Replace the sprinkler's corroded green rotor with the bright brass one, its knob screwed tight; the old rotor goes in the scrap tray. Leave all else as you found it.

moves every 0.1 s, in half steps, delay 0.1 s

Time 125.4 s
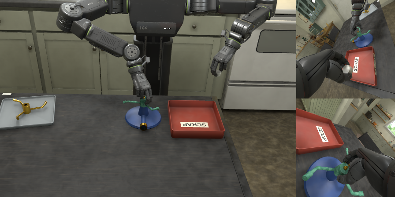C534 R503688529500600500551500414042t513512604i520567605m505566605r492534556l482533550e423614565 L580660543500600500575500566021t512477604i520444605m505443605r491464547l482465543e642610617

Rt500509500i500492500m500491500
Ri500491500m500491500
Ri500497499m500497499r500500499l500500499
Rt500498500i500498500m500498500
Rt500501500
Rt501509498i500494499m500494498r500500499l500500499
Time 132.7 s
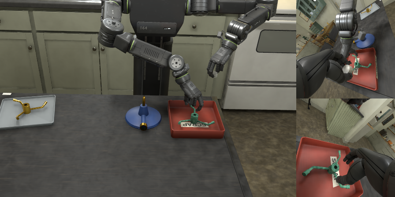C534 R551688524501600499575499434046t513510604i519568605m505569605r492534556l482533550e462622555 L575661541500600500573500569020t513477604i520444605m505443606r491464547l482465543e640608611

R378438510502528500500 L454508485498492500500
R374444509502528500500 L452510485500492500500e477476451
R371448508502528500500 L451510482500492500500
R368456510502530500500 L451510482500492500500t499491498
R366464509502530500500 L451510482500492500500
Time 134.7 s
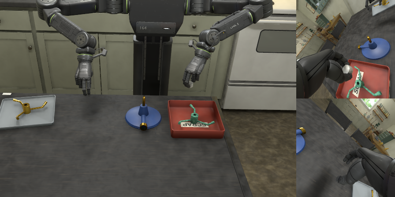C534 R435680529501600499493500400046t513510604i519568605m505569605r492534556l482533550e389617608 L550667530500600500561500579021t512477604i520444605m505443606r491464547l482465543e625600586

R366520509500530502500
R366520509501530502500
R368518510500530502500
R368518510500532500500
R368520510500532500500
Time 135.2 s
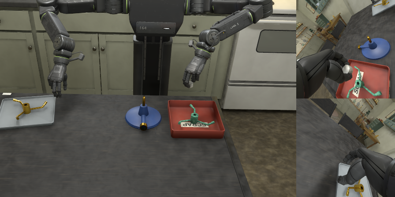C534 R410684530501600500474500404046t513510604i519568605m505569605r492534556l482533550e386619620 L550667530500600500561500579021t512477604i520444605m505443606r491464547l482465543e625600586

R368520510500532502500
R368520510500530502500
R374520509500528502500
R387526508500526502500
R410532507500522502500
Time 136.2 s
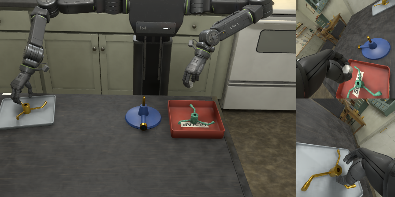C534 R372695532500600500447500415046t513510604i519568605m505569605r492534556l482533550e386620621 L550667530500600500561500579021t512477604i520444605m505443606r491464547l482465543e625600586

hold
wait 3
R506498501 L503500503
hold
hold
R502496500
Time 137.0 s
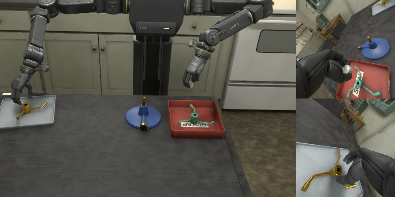C534 R373695532500600500447500415046t513510604i519568605m505569605r492534556l482533550e386620621 L550668530500600500561500579021t512477604i520444605m505443606r491464547l482465543e625600586

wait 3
R502512500t500504500i500499500m500498500 Lt501490498
R502526499t500511499i500495500m500495499r500500499l500500499
R502538499t500504500i500498500m500498500r499500500
R502540499t500498500l501500500
R502532500l500500501
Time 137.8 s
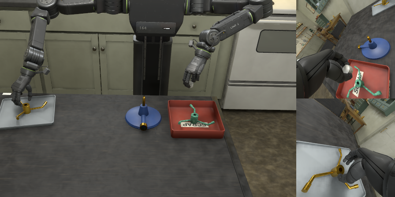C534 R373700532500600500447500415036t513516604i519566605m505565605r492534555l482533550e386621618 L550668530500600500561500579020t512477604i520444605m505443606r491464547l482465543e625600586

R503524503m500501500
R501512502 L503498503
hold
hold
Rt500503500i500497500m500497500
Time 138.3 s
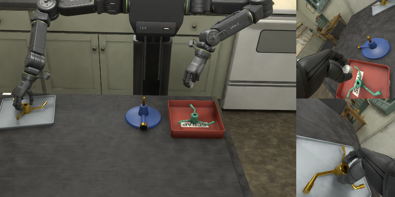C534 R373704532500600500447500415042t513512604i520566605m505567605r491534556l482533550e387622617 L550667530500600500561500579020t512477604i520444605m505443606r491464547l482465543e625600586

Rt500509500i500492500m500491500
Rt500504500i500496500m500496500
Rt500507499i500497500m500497499r501500499l501500499
Rt501515497i500494499m500494498r500500497l501500498
Rt502522494i499490498m500490497
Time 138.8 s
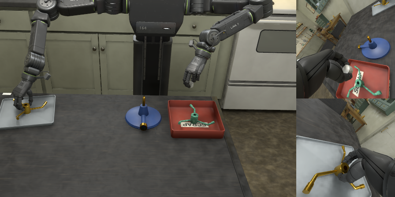C534 R373704532500600500447500415027t513520604i520560605m505560605r492534555l482533550e387622617 L550667530500600500561500579020t512477604i520444605m505443606r491464547l482465543e625600586

Ri499490497l501500498
Rt502520494i499489497m500489497r500500498l501500498
Rr500500498
Rt501517495i499491498m500491497r500500498l500500498
Rt500514497i499493499m499493498r500500498l500500498
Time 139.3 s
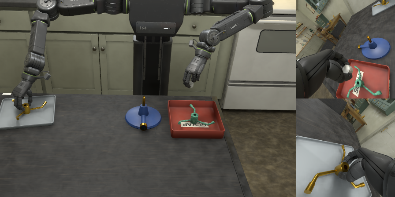C534 R373704532500600500447500415024t513522604i520558605m505559605r491534551l482533546e387622617 L550667530500600500561500579020t512477604i520444605m505443606r491464547l482465543e625600586

Ri499494499r500500498
Rt501514496r500500498l500500498
Rr500501498
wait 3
Ri499493498r500501499l500501499
R499498504
hold
hold
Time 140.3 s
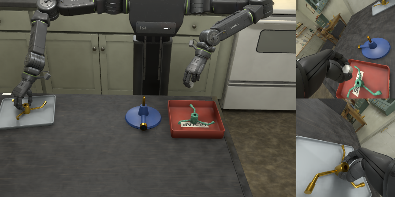C534 R373704532500600500447500415024t513522604i520558605m505559605r492536548l482534543e387622617 L550667530500600500561500579020t512477604i520444605m505443606r491464547l482465543e625600586

R501498502
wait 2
R501478502
R504456501
R518430500t500515496m501492497r500501499l500501500
R539416501500496500500t501517495i499492498m500491497
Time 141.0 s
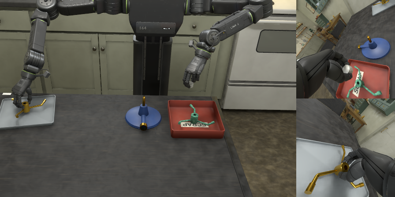C534 R373699532500600500447500415024t513522604i520558605m505559605r492536547l482534543e386621619 L550667530500600500561500579020t512477604i520444605m505443606r491464547l482465543e625600586

R570424500500486500500t501519494i499491498m500489496
R595442498500474500500t502520494i499490498
R613458498500466500500t502521493i499489497m500488496
R626466497500464500500
R632468498500466498500
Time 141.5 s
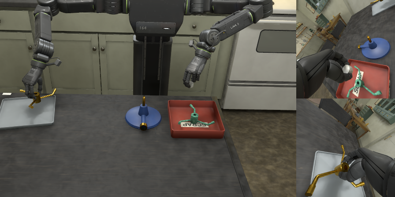C534 R392687531499600500462500408023t512522604i520557605m505559605r492536547l481535543e386619623 L550667530500600500561500579020t512477604i520444605m505443606r491464547l482465543e625600586

R634470497500466498500
R634468497500466498500
R636470497500466500500
R636468499500466500500
R636470499500466500500e509498447
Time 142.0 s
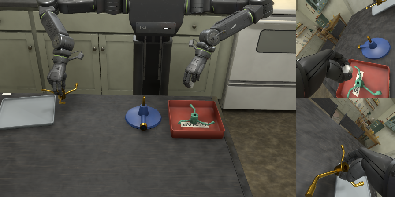C534 R420681531499600500485500401023t512522604i521557605m505559605r492536547l481535543e387619618 L550667530500600500561500579020t512477604i520444605m505443606r491464547l482465543e625600586

R634468499500464498500e513494437
R632468496500466498500
R632468496500466498500
R632470498500466500500
R632472498498462500500
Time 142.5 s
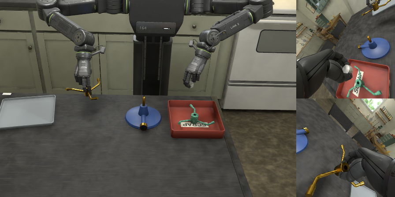C534 R449675530500600500511500401023t512522604i521557605m505559605r492536547l481535543e391618603 L550667530500600500561500579020t512477604i520444605m505443606r491464547l482465543e625600586

R628476499500460500500
R628480499500462498500e545490414
R628484497500468498500e554490410
R632490498499474498500t503522492i498490497e565492407
R632494498498476500500
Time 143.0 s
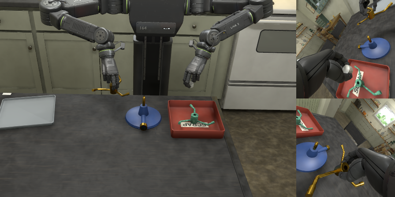C534 R476672529500600500536500407023t513522604i520557605m505559605r492536547l481535543e401617585 L550667530500600500561500579020t512477604i520444605m505443606r491464547l482465543e625600586

R630500500500476500500
R619504500500476500500 Lt500490497
R601504499500480498500
R576502500499484498500
R545500500
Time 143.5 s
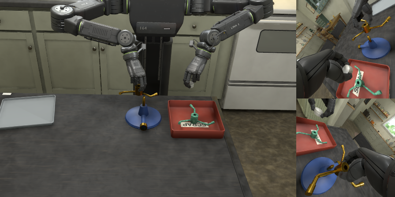C534 R500673529500600500550501413023t513522604i520558605m505559605r492536547l481535543e416618570 L550668530500600500561500579020t512477604i520444605m505443606r491464547l482465543e626600586

hold
hold
hold
hold
Rt503521493m500487495
R498498501
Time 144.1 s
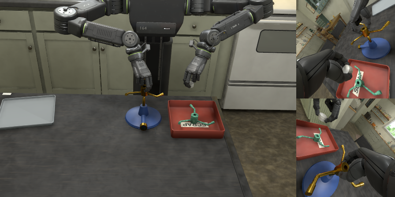C534 R503673528500600500551500414023t513522604i520558605m506559605r492536547l481535543e418618569 L550667530500600500561500579020t512477604i520444605m505443606r491464547l482465543e626600586

hold
hold
R497500503500500502500
R499504506497500503500
R498508508497500505500
R501510506497500505500
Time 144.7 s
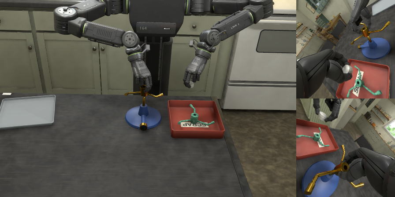C534 R502674529499600499551500414023t514522604i520558605m506558605r492536547l481535543e418618568 L550667530500600500561500579020t512477604i520444605m505443606r491464547l482465543e626600586

R501512504
R501512504
R499512504
R500510502
R500510502
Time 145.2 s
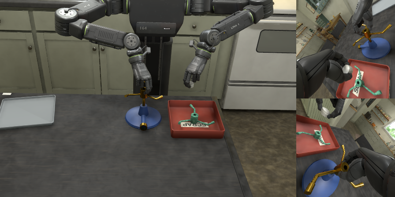C534 R502677529497600498551500414023t514522604i520558605m506558605r492536547l481535543e419620568 L550667530500600500561500579020t512477604i520444605m505443606r491464547l482465543e626600586

R500512502t501522493
R500512502
R500512502
R500512502
R499512504
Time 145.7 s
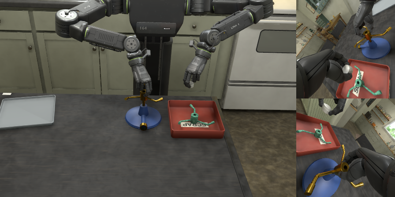C534 R502680529497600498551500414023t514522604i520557605m506558605r492536547l481535543e419622568 L550667530500600500561500579020t512477604i520444605m505443606r491464547l482465543e626600586

R499512504
R500510502
R500510502
R498512501
R498512501
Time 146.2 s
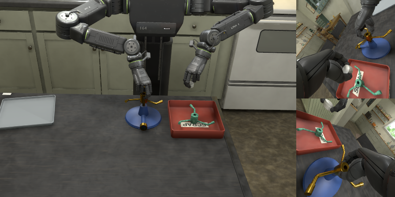C534 R502683529497600498551500414023t514522604i520557605m506558605r492536547l481535543e419623568 L550667530500600500561500579020t512477604i520444605m505443606r491464547l482465543e626600586

R500512502
R500512502
R500512502
R498510501
R497510503
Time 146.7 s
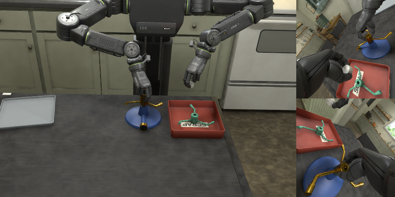C534 R503686529497600498551500414023t514522604i520557605m506558605r492536547l481535543e420625568 L550668530500600500561500579020t512477604i520444605m505443606r491464547l482465543e626600586

R497510503
hold
R500506502t500511497i499495499m499493498
Rt500499500i500499500m500499500
Ri500501500m500501500
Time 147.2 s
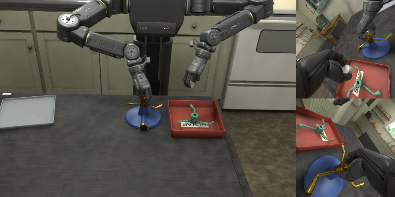C534 R503688529497600498551500414024t513521604i520558605m506559605r492536547l481535543e420626568 L550667530500600500561500579020t512477604i520444605m505443606r491464547l482465543e626600586

Rt500499500i500502500m500502500
Rt500499500i500502500m500502500
Rt500498500i500503500m500503500
Rt500497500i500503500
Rt500497500i500501500m500501500
Rr500500501l501498502
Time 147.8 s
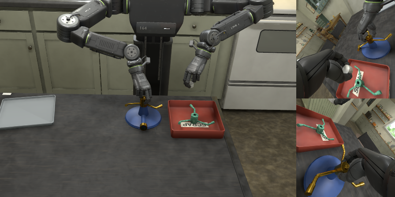C534 R502688529497600498551500414033t513517605i520562605m506563605r492536547l481535543e420626568 L550667530500600500561500579020t512477604i520444605m505443606r491464547l482465543e626600586

Rt499499500r500498505l501498505
Rr500499504l500500504
Rr500498505l500500502
Rr500500503l500499502
Rm499500500l501499502
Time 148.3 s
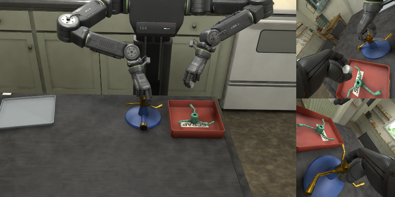C534 R502688529497600498551500414033t513516605i520562605m506563605r492534553l482533547e420626568 L550667530500600500561500579020t512477604i520444605m505443606r491464547l482465543e626600586

Rr500500502
Rl500500501
R498494501t500498500i499503500m500502500l500500501
R498474501t500494500i499507500m500506500r500499501
R495448503 L496500501
R483422502i500504500 L475502502500494500500
R461410501500504500500e464442522 L448504502500486500500
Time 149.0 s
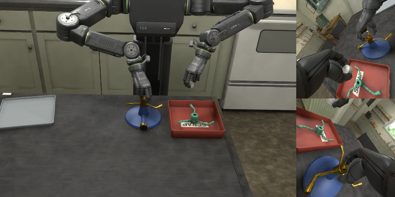C534 R502683529497600498551500414044t513511605i520568605m505568606r492533555l482532550e418623569 L550668530500600500561500579020t512477604i520444605m505443606r491464547l482465543e625600586

R426428499500508498500 L418508501500476500500
R393454499500512498500 L393512501500470500500
R373474499500512498500 L377514500500464500500e391508413
R365482499502514499500 L369516500500462500500t500489497i499504499m500508497e374508415
R365484499502514499500 L369516500498462501500t500487497i499505499e364512423
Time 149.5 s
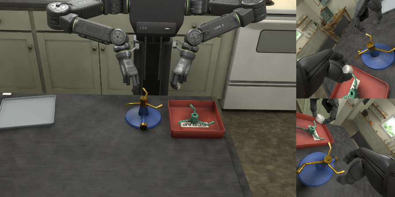C534 R480671528498600499545499411045t512510605i520568605m505569606r492533555l482532550e403616582 L528670529501600501542499591020t512477604i520444605m505443606r491464547l482465543e607601570

R367486499502514499500 L372516503498462501500t501486496m500509497e357516435
R371484498500514498500 L387518502498466501500i499505499
R379486500500514498500 L407524503500470502500
R397488500500512498500 L438532502500480502500
R422490500 L467536502
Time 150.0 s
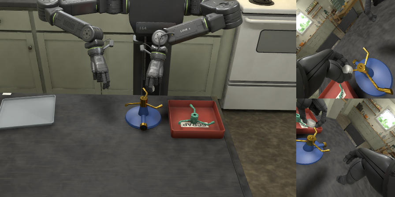C534 R455668528500600500536500407045t512510605i520568605m505569606r492533555l482532550e391616602 L506675529500600500520499598020t512476604i520444605m505443606r491464547l482465543e581606559

R455492500 L487528503t501488497i499504499m500508497
R479494501500502502500 L498516501t501491497i499503499m500507497
R496498501
hold
Lt500490498
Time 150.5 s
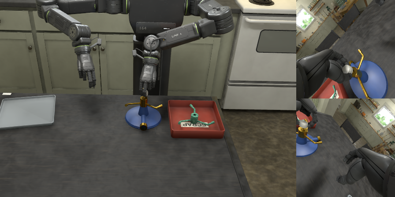C534 R447668527500600500534500406045t512510605i520568605m505569606r492533555l482532550e390616606 L503679529500600500517500598020t512477604i519444605m505444605r491464547l482465543e579609558

R501498502
L503498503
hold
L501504502
L498510501
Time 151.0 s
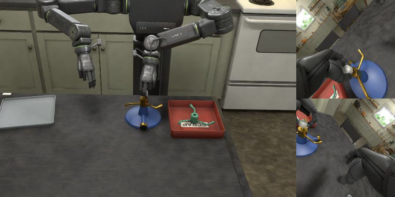C534 R447668527500600500534500406045t512510605i520568605m505569606r492533555l482532550e390616606 L503679529500600500518500598021t512477604i519444605m505444605r491464547l482465543e579609558

L498514501
L500514502
L501510502
hold
Lt500489497
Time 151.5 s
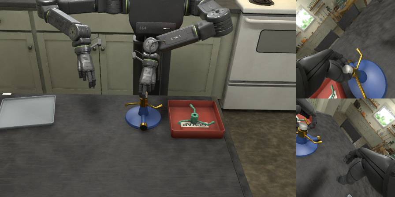C534 R447668527500600500534500406045t512510605i520568605m505569606r492533555l482532550e390616606 L502682529500600500518500598020t512477604i519444605m505443605r491464547l482465543e578610558

Lt501487496i500504499m500508497
Lt501486496
Lt501485496i499505499m500509497
L501500502500514500500i499505499
L501498502500536500500e518488504
L503498503500568500500
L503500503500596500500
L503500503500608500500t500487496i500504499m500508497e542470512
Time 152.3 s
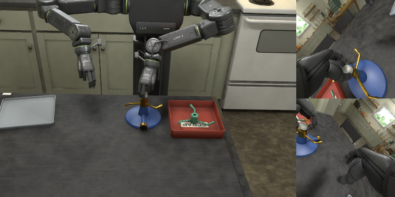C534 R447668527500600500534500406045t512510605i520568605m505569606r492533555l482532550e390616606 L502682529500600500541499591020t512476604i519444605m506443605r491464547l482465543e583608559

L503500503500606500500t500486496i499505499m500509497
L503498503500598502500
L502498500500590502500e510510500
L502498500500588502500e527574498
L502498500500588502500
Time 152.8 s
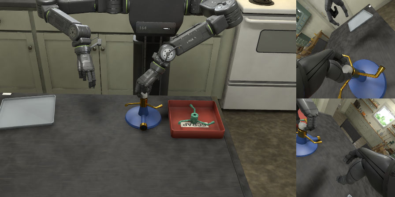C534 R447668527500600500534500406045t512510605i520568605m505569606r492533555l482532550e390616606 L503682529502600500592499540020t512476604i519444605m506443605r491464547l482465543e588606560

L504498501501600502500
L504498501501612502500
L501498502501610502500
L501498502501596502500t499487496i500505499m499508497e433536488
L501498502500550502500t500494499i500502500m500504499
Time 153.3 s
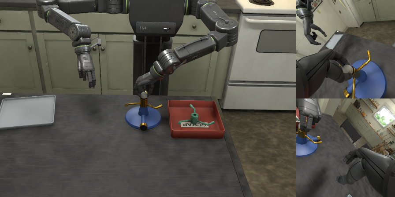C534 R447668527500600500534500406045t512510605i520568605m505569606r492533555l482532550e390616606 L503682529501600500595499467020t513476604i519444605m506443605r491464547l482465543e583625559

L501498502500492502500t500501500i500499500m501500500
L501498502498434500500m500499500
L501500502499392498500t500501500i499498500m500498500e553436509
L500498502500384500500t500501500i500497500m500498500
L500498502500396502500t500504500i499496500m500496500e501380506
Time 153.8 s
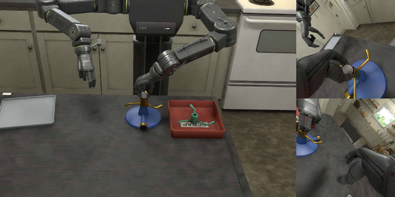C534 R447667527500600500534500406045t512510605i520568605m505569606r492533555l482532550e390616606 L503682529502600500600498493025t512478605i519442606m506441606r491464547l482465543e588616560

L501498502499410504500t500505500i500495500m500496500r500501504l500502502e472382506
L503498505500416502500i500498500m499498500r500501503l501503503e474422504
L503498507501408502500r500502506l500501504e500498500
L501498504500396502500i501501500r500500503l500500503
L500496498497382503500r500500503l500500502
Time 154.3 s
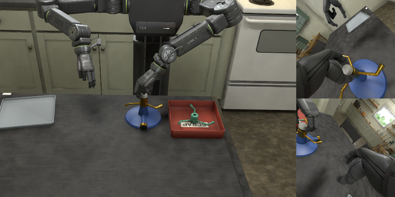C534 R447668527500600500534500406045t512510605i520568605m505569606r492533555l482532550e390616606 L503682530502600501582498558033t512483605i519438606m505438606r492466552l482467546e586605560

L499494496495370503500t500498500i500502500m500502500r500500503l501501503
L499494498498362501500t500494500i500506500m500506500r500501503e424528484
L500496502498358500500e383482489
L501496502498370500500t500495500i500505500m500506500e371450498
L501496502497392497500t501496499i500502499m500503499e379448506
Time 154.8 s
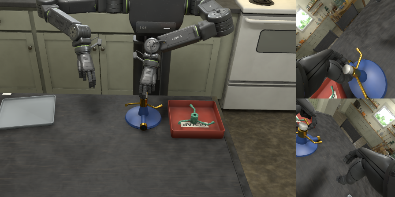C534 R447668527500600500534500406045t512510605i520568605m505569606r492533555l482532550e390616606 L503682529499600501499499600024t512479605i520442606m505442606r492466556l482468550e570607558

L503496503497444497500t501491497i499505498m500505497r500500498l500499499e430462508
L503498503499506498500t503485496i499507498m500506497l500500498e484468507
L504498501500564500500t503487496r500500497e538478503
L504498501502606500500t502491498i499505499m500504499l501500498e595514498
L501498502502628500500t501489498i499506499m500504499r500500498l501499498e626548499
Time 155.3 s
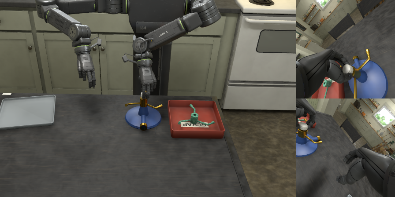C534 R447668527500600500534500406045t512510605i520568605m505569606r492533555l482532550e390616606 L503682529500600500487500599020t513477604i520444605m505444605r492466553l482467548e568601559

L501498502500638500500t501488496i499507498m500505498r500500498
L501498502498634501500t501486496i499508498m500506498r500500498l500500498
L501498504500624502500r500500498l500500498
L501498504500614502500r500500498
L501496502500600502500r500500498l500499498e511488505
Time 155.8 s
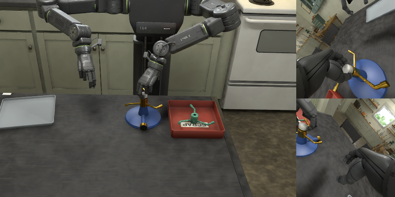C534 R447668527500600500534500406045t512510605i520568605m505569606r492533555l482532550e390616606 L503682529502600501574498567020t512476604i520443605m505444605r492466550l482467545e585603560

L500496500499590504500t502488497i499509498r500499498e525548500
L500496500499584504500e532608495
L502498500501598502500
L503498503502616500500t502485496i499507498r500499499l500499499
L501498504501620502500
